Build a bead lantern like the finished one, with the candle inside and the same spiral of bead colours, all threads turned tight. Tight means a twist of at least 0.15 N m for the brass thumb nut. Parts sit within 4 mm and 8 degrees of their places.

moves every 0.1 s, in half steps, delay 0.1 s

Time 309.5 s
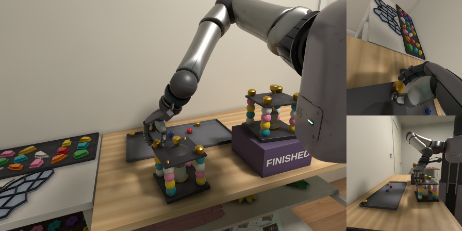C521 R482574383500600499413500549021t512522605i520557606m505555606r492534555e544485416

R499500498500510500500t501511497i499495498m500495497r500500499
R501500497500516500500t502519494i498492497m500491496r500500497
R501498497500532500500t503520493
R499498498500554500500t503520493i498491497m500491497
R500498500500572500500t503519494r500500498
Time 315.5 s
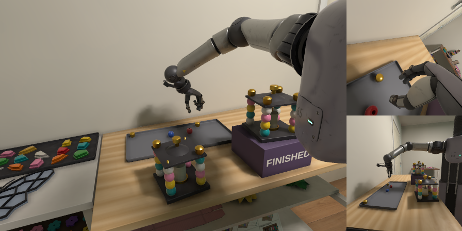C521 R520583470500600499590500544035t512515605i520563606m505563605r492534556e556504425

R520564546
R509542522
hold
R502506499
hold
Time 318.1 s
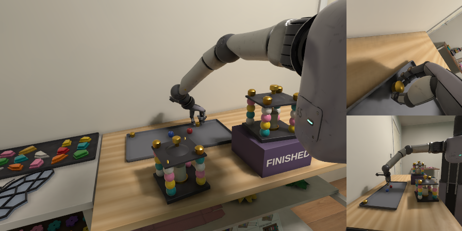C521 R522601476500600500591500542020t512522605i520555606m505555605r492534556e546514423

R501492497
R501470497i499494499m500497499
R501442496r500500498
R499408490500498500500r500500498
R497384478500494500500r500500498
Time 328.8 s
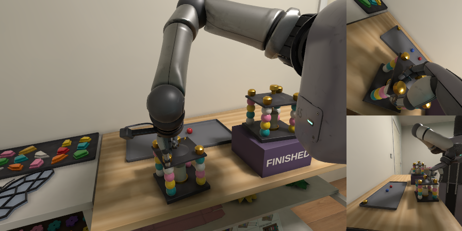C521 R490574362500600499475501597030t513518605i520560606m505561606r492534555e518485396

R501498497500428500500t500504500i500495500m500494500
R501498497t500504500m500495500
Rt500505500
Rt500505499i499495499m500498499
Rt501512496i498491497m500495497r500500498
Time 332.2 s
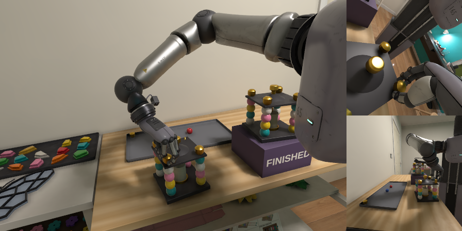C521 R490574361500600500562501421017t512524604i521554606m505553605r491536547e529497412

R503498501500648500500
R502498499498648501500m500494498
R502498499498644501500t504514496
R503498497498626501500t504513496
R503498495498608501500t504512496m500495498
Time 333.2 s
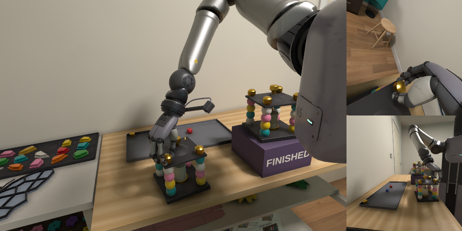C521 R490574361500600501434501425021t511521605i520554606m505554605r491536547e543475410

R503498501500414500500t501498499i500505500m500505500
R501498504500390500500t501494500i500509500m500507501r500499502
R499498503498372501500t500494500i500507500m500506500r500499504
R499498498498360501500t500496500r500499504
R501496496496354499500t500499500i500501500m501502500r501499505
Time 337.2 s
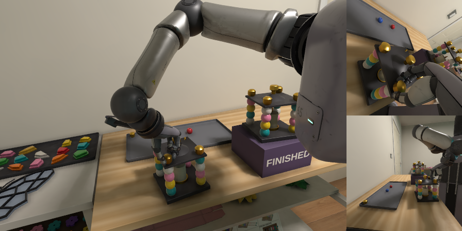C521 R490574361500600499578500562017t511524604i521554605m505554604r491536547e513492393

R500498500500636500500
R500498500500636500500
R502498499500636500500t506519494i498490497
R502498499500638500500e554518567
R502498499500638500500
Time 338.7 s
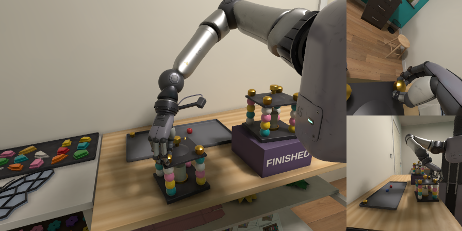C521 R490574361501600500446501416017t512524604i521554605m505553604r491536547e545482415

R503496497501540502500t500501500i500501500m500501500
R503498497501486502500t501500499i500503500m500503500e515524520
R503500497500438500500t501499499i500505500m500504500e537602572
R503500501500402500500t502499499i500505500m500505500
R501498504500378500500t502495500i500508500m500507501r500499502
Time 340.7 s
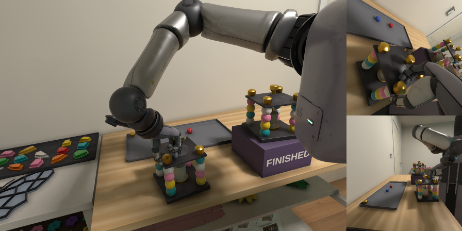C521 R490574361500600499551501586034t513516605i520563605m505562605r491533555e513490392

R501498497500352500500
R501498497502352499500t500505500i500495500m501496501
R501498497502352499500i500490500m501491501
R501498497500364500500t500505500i500495500m500495500e551472546
R503498497500404500500t500505500i500494500m500494500
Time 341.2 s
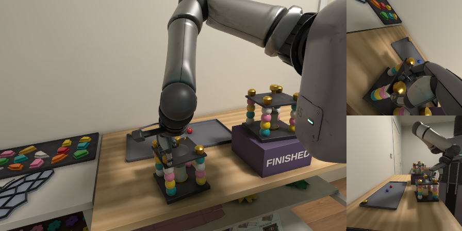C521 R490574361500600500460500592025t513520605i520557606m506557606r491533555e517484394

R503498497500448500500t499500500i500499500m500499500
Rt500505499i500497499m500496499
R499498496t501512496i499493498m500494497r500500498
Rt502519494i499490497m499490496
Rr500500497
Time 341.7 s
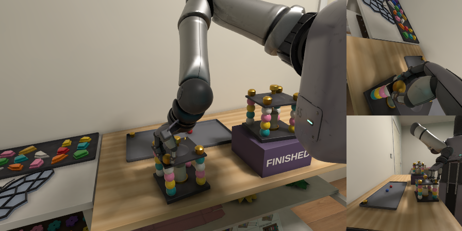C521 R490574361501600500433500574018t513523604i520554605m505554605r491533554e522481398

R499498498500504500500t501518494i499489497m499490496
R499498498500512500500r500500498
R499498498500544500500i498490497r500500498
R499498498500586500500t502519494r500500498
R499498498500620500500
R499498498502638499500t504519494m500493497r500501498
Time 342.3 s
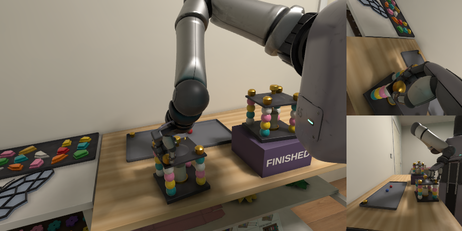C521 R490574361500600499457501590017t511523604i520553605m504552605r491533551e518484394

R501498497502646499500e465540478
R501498497502648499500t505517495i499493498r500501498
R501498497500650500500m501493498r500501498
R499498498500650500500t505516495m501494498
R499498498500650500500r500501499
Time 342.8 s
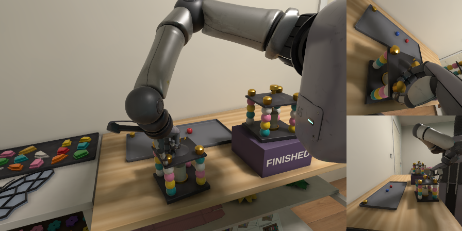C521 R491574361500600499555500584017t511523604i520553605m505553605r491535548e513491392

R499498498500650500500t505515496r500501499
R500498500500650500500t504514496i499493498
R500498500500650500500m499494498
R498498501500650500500t504513497
R500498500500650500500i498494498
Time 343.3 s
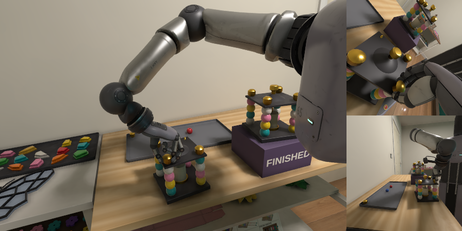C521 R490574361499600500600501495017t512523604i521553605m505553605r491536547e518495401

R501498502500650500500m500495498
R501500502500650500500
R501500502500650500500t504512497
R503500501500650500500
R503500501500650500500t503511497
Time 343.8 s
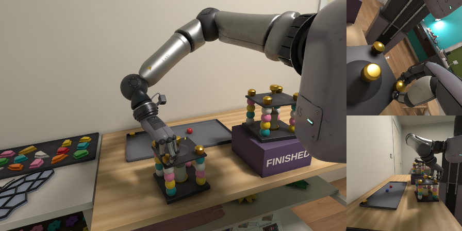C521 R490574361499600501546501411018t512523604i520554605m505553605r491536547e534495415

R502500499498650501500
R501500497498640501500
R503500497496626501500t503513496i499491497m500493497
R503498495496612501500
R503498497498578501500t501506498i499496499m500497499
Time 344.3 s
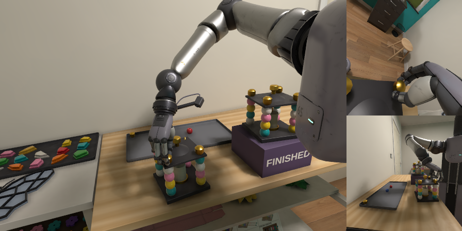C521 R490574361500600501452501413017t512523604i520554605m505553605r491536547e545482415

R502496499501536502500t501501500i500502501m500501501
R503498497501482502500t501499500i500503501m500503501e520536529
R504500499501434502500t501498500i500505500m500504500e540610575
R503500503500400500500t501498500i500505500m500505500
R500498506500378500500t501495500i500507500m500508500r500499503
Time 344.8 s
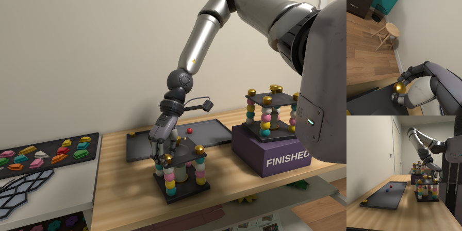C521 R490574360500600501449501414024t512520604i520557605m505556605r491536547e546487418

R499496503498364501500r500498505
R499496498498354501500t500497500r500498506
R501496496496350499500r500499505
R501496496497350499500r500500504
R501498496497350499500
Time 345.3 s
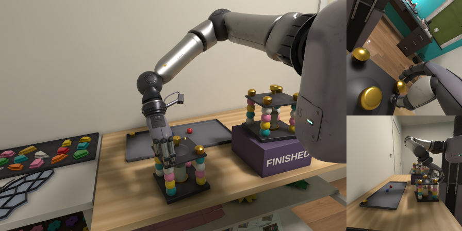C521 R490574362499600501541501409035t512516604i520563606m505563606r491534553e532497414

R501498496499352498500
R501498497500352500500
R501496497500352500500e432484423
R502498499500352500500
R501498497502352499500
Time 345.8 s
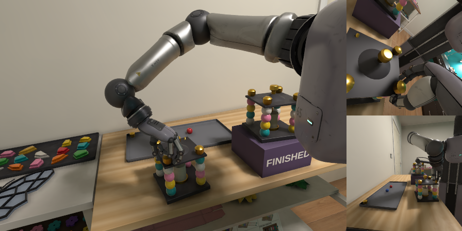C521 R490574361499600499600501491035t512515604i520563606m505563606r491534555e516496399

R501498497502352499500
R501498497502352499500
R501498497500352500500
R501498497500352500500
R501498497500352500500
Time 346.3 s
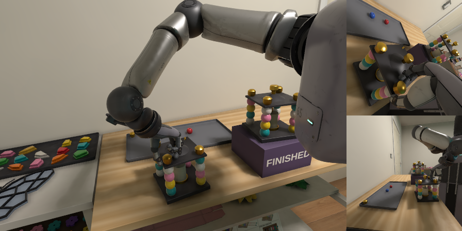C521 R490574361500600499558501582035t512515604i520563606m505563606r491534555e513490392

R501498497502352499500
R501498497502352499500t500505500i500494500m500494500
R501498497500352500500
R501498497500366500500t500505500i500494500m500494500
R503498497500408500500t500504500i500494500m500494500
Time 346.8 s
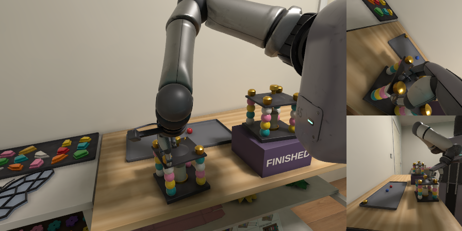C521 R490574361500600500458500591026t512519604i520558606m505558606r491534555e519482396

Rt500504500
Rt500501500i500498500m500499500
R499498496500496500500t501508498i499495498m500497498r500500499
Rt501515495i499492497m500493496r500500498
Rt502518494i499490497m500491496
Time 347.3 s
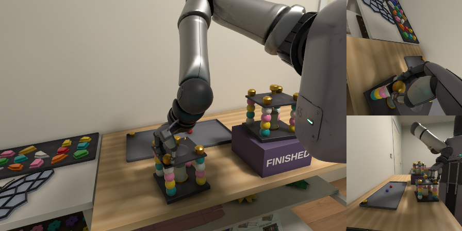C521 R490574361500600500433500574019t513523604i520554605m505554605r491534554e522481398

Rt501512497i499494498m500494498r500500498
R499498498500506500500i499494498m500495498r500500498
R499498498500514500500r500500498
R499498498500544500500r500500498
R499498498500582500500e465522471
R501498497502614499500r500501498
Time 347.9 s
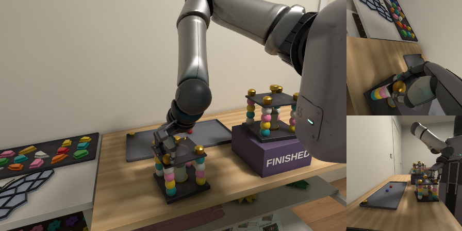C521 R490574361500600499444501583018t512523604i520553605m505554605r491534551e519482396

R501498497502630499500t502513496r500501498
R501498497502634499500t503515495i499494498m500494497r500501498
R501498497500634500500t503517495i499493498m500493497r500501498
R501498497500634500500t503518495i499492498m499492497r500501498
R501498497500636500500
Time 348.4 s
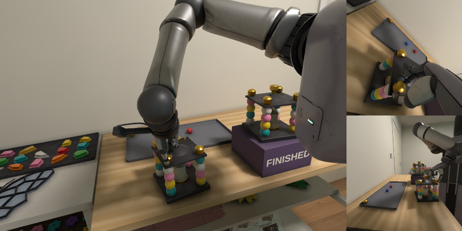C521 R490574361500600499530501595018t512523604i520553605m506554605r491536548e513489391

R502498499500636500500t503519494i498490497m499490496
R502498499500636500500
R502498499500636500500
R501498497500636500500t503515496i499492498m500492498
R501498497499636498500t503513496i499493498m501493498
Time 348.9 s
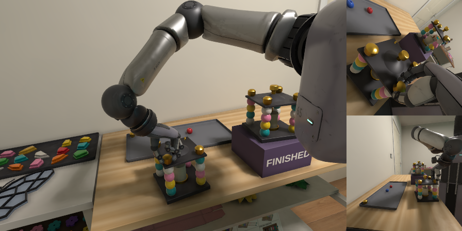C521 R490574361499600499595501530017t512524604i520553605m504554605r491536547e515494396

R501498497499634498500
R501498497500634500500t503511497i499494498m500494497e558514567
R500498500502636499500t503513496m500493497
R500498500502636499500t503514496i498493498
R500498500500636500500t503517495i498491498m500491497
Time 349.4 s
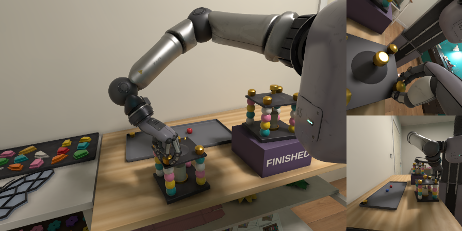C521 R490574361499600500579501439018t513523604i521553605m505554605r491536547e526496409

R502498499500636500500t503519494i498490497m499490496
R502498499500636500500t503518494
R501500497500636500500t503517495
R499500498501634502500t503515495i498491497m500491496
R501500497501628502500
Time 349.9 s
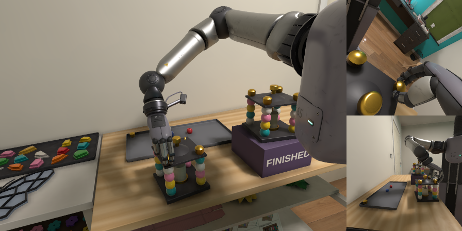C521 R490574361501600501495501400017t513524604i520553605m505554605r491536547e544493419

R501498496499620503500m500492497
R501498497498600501500t501510497i499494498m500495498
R502496499498560501500t500503500i500499500m500499500
R502498499500510500500t501500500i501502500m500502500e496480487
R501500497500452500500t501499500i500503500m500503500e526574554
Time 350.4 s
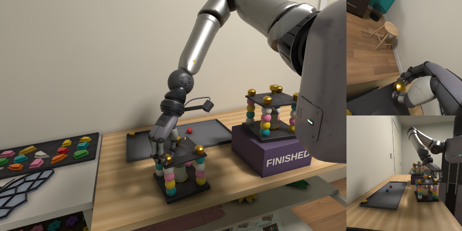C521 R490574361500600500432500426019t512522605i520553605m505554605r491536547e543474410

R500500500500408500500t501498500i500505500m500504500
R499498504500380500500t500496499i500507500m500506500r500500501
R497496505499364503500t499494499i500507500m500506500r500499504
R500496500498356501500t499495500m500505500
R501496496498352501500t500498500r500499504
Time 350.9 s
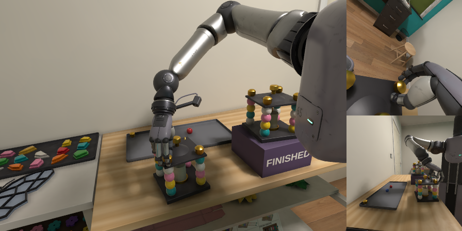C521 R490574362500600501494501400032t513516604i520561605m505561605r491535549e541495418

R501496496497350499500r500499504
R501498497497350499500r500499504
R501498497497350499500
R503498497499352498500
R501498497500352500500
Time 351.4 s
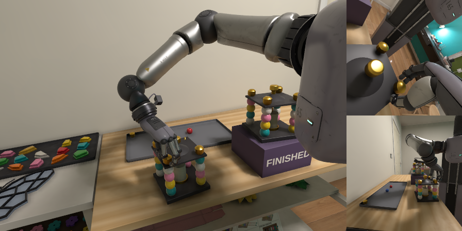C521 R490574361499600500584500445035t513516604i520563605m505563605r491534555e522497406

R501498497500352500500e442478427
R501498497500352500500
R501498497502352499500
R501498497502352499500
R501498497502352499500
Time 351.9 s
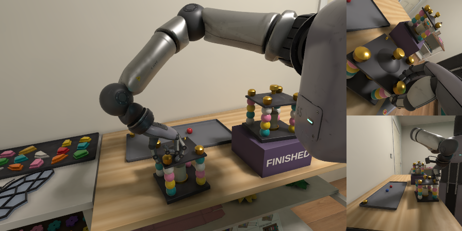C521 R490574361500600499593501536035t513516604i520563605m505563605r491534555e514493395

R501498497500352500500
R499498498500352500500r500500501
R501498497500352500500
R501498497500352500500t500503500i500497500m500497500
R501498497500352500500t500510500i500490500m500490500
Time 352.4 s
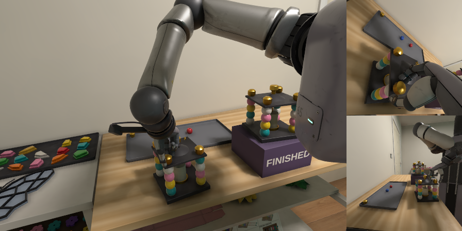C521 R490574361500600499515501599035t513516604i520563605m505563605r491534555e514487391

R501498497500358500500t500504500i500498500m500498500r500500499e550470544
R503498497502394499500t500500501i500499500m500498500r501500500
Rt499500500i500499500m500499500
Rt500509498i499494499m500494498r500500499
R499498496500494500500t501517496i499490498m500491497r500500497
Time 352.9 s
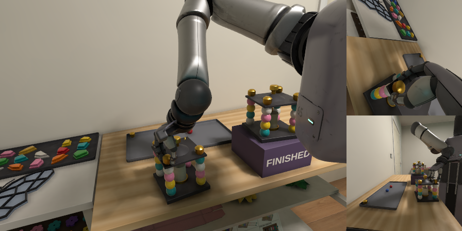C521 R491574361501600500434500575025t513520604i520557605m505557605r492534555e522481398

Rt502519494i499490497m500490496
Rm500493498
R499498498500504500500t502511497i499493498m500495499r500500498
R499498498500510500500r500500498
R497498499500534500500r500500498
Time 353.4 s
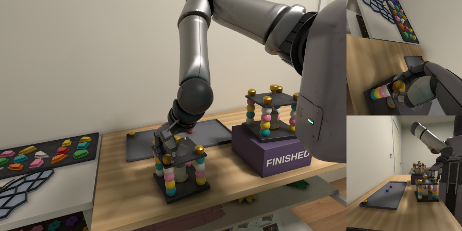C521 R491574361501600500434500575018t512524604i520555605m505554604r492534552e522481398

R497498499501574502500r500500498
R499498498501612502500t502513496m500495498r500500498
R499498498500634500500t502515495i499493498m500494498r500500498
R499498498500642500500t503518495i499492498r500501498
R499498498502644499500t504518494m500493497e473542488
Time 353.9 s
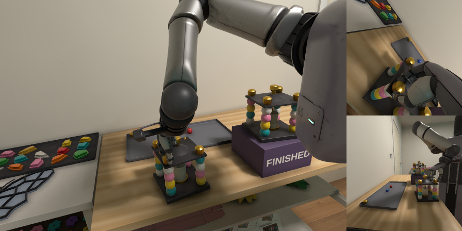C521 R490574361500600499489501599017t511523604i520554605m505553605r492534549e515485392

R499498498502646499500
R499498498502646499500r500501499
R499498498500646500500
R500498500500646500500
R500498500500646500500
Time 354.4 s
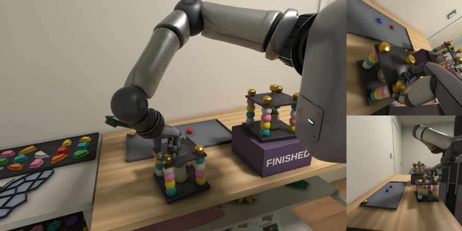C521 R490574361500600500579500562017t512524604i520554605m505553605r492536547e513492393

R500498500500646500500
R500498500500646500500
R500498500500646500500
R500498500500646500500
R503498501500648500500
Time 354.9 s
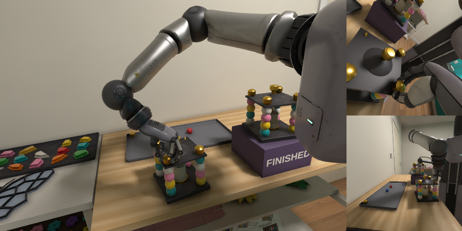C521 R490574361499600500594501466017t512524604i520554605m505553605r492536547e521495405

R502498499499624498500t503510497i499495498m500496498
R502498499499574498500t500501500i500499500m500499500
R502498499499506498500t500499500i500501500m500501500
R502498499500440500500t500497500i500503500m500502500
R502500499500392500500t501497500i500504500m500503500
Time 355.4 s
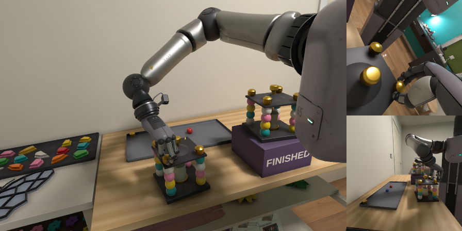C521 R490574361500600500561500421020t511522604i520556605m505555605r492536547e528495410

R499500498500368500500t501494500i500507500m500507500r500499502
R499498498500360500500m500508500r500499504
R501498496500358500500m500505500r500499504
R501498497500356500500r500499505
R501498497500356500500r500499504
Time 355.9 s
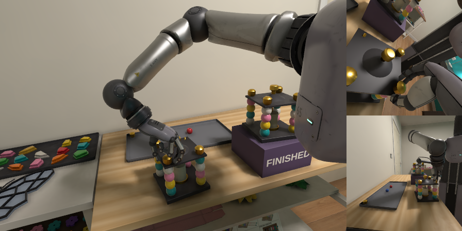C521 R490574361499600499600501501034t512516604i520563605m506563605r492535551e515494398

R501498497502356499500r500499504
R501498497502356499500
R501498497502356499500
R501498497500356500500
R501498497500356500500e516470503
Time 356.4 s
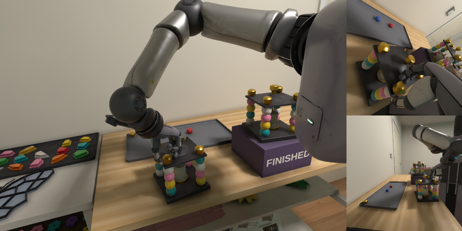C521 R490574361500600500551500586034t512516604i520563605m506563605r492533555e513489391

R501498497500356500500
R499498498500356500500
R501498497500356500500
R501498497502376499500
R503496495502420499500
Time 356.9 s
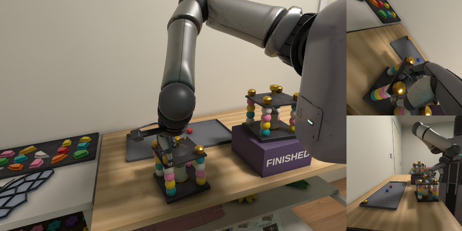C521 R490574362500600499454501589034t512516604i520563605m506563605r492533555e520482396

hold
R501498496500488500500
hold
hold
Rt501502500i500497500m500497500
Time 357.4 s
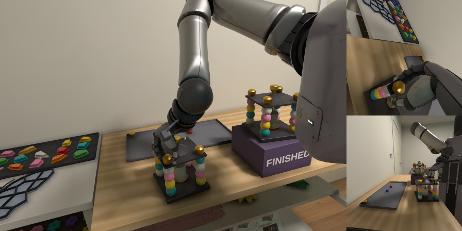C521 R490574361501600500433500574034t512516604i520563605m506563605r492533555e522481398

R500500500500504500500t501511500i500488500m500489500
R499500498500506500500m500489500
R499500498500508500500t500502500i500499500m500499500
R499498498501512502500t501509497i499496498m500497498r500501499
R499498498501520502500t502519493i498491496m499493496r500500497
R499498498500542500500t503525491i498488496m499489496
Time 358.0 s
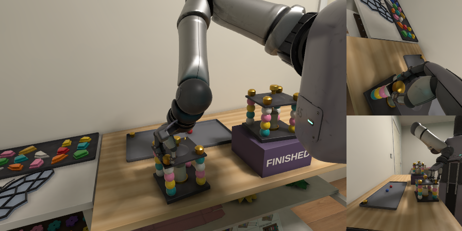C521 R490574361501600500436500577021t512522604i520556605m506556605r492534555e522481398

R499498498500562500500r500500498e475518481
R499498498500576500500t504524491i499488496m500490496r500500498
R499498498500582500500r500500498
R499498498500586500500r500500498
R499498498500586500500r500500498
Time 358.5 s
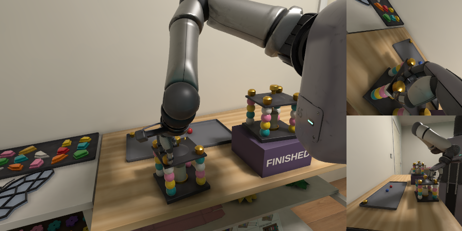C521 R490574361500600500477501597017t511524604i521554605m505554604r492534551e516485393

R499498498502586499500
R500498500500586500500r500500498
R500498500500586500500
R500498500500586500500
R500498500500586500500t506524491r500501499
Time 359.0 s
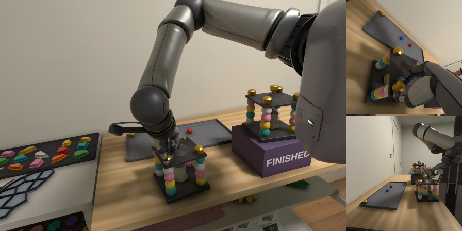C521 R490574361500600499537501593017t511524604i521554605m506554604r492534549e513489391

R500498500502586499500
R500498500500586500500
R500498500500586500500
R502498499500586500500t507524490r499501499
R502498499500586500500e511520528
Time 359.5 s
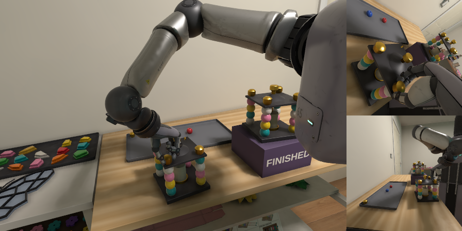C521 R490574361500600499583500556017t510525604i521553605m506554604r492535548e513493393

R502498499500586500500
R502498499500584500500t509524490m499489495
R502498499502568499500
R502498499502552499500
R502498499500538500500
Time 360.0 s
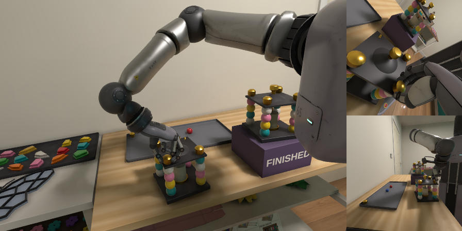C521 R490574361500600500600500503016t509525603i521553605m506555604r491536547e516495399

R502498499500532500500
R502498499500492500500t511524491i496488496r500501500
hold
hold
Rt512524491
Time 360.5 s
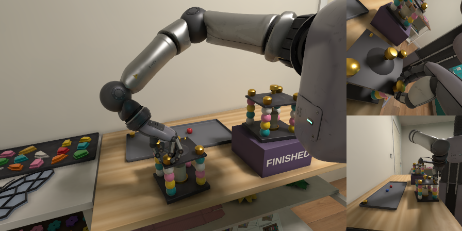C521 R490574361500600500600500497016t509525603i520554605m505554604r491537547e516495399

hold
R502498499500498500500t508515496i499492498m500493498
R502498499500496500500t501503500i500499500m500499500
R502500499500492500500t500499500i500501500m500501500
R502500499500490500500t500498500i500503500m500503500
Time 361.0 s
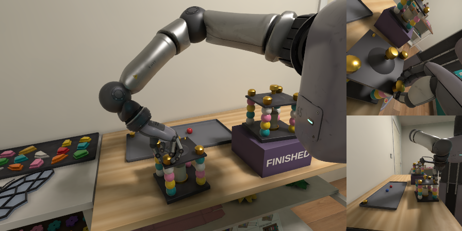C521 R490574361501600500600499500018t509524604i520555605m505554605r491537547e516495399

R502500499500474500500t500497500i500504500m500504500
R502500499500438500500t501493500i500506500m500507500r500499501
R501498497501402502500t503492500i500505500m500506500r500499504
R501498496500378500500t503494500i500504500
R501498496500368500500t502498500r500499504
